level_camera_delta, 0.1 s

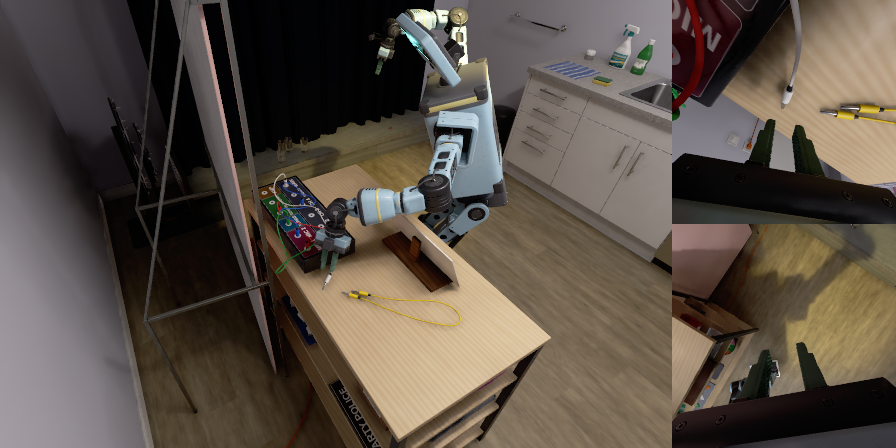R 213 727 1997, -24 97 7, 27 -1 96, 33. L -29 1001 911, -18 91 -37, 90 -1 -44, 24. Base. Camera 1086, 0 66 75, 100 0 0

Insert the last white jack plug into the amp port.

R500500500 L501526501500499500500 B500500500
